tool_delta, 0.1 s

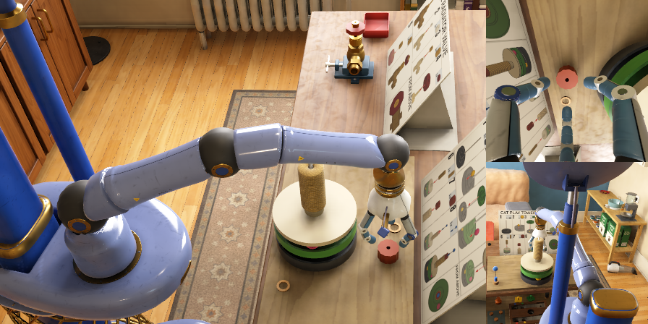R 165 1212 925, 1 100 0, -70 1 72, 60, tips 0 -38 147, 33 18 147, -33 19 146. Base. Camera 1311, -9 71 70, 99 13 0

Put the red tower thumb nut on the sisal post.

R500500516499500490501t500500500i500500500m500500500
